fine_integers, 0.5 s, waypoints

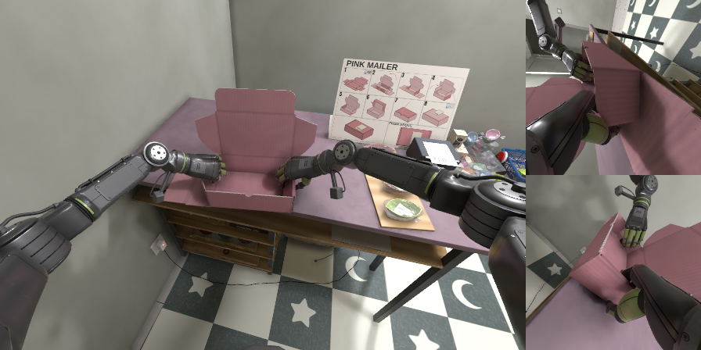R 581 -65 819, 27 9 -96, 12 98 13, 27, tips 16 35 123, 21 77 125, 4 78 125, -12 77 122, -27 75 109. L 613 184 824, 65 -12 -75, 17 98 0, 0, tips 10 -38 124, 21 -50 125, 5 -50 124, -13 -50 123, -27 -50 109. Base. Head 3 46. Camera 75 4 1366, 71 3 -70, 5 -100 0
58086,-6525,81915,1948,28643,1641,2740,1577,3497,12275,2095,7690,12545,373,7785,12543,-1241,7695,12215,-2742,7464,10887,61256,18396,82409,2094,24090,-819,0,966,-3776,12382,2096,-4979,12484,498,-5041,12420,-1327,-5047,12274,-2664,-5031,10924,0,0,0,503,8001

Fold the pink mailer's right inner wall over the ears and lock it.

58156,-6773,81841,2031,28647,1639,0,1974,6893,10549,1990,5395,11944,420,6383,12216,-1171,6848,12003,-2741,6928,10884,61209,18642,81474,2010,24295,-805,0,1822,-6583,11180,1997,-3890,11915,438,-4514,12203,-1195,-4454,12034,-2781,-4901,10950,-3,-2,-3,505,8002
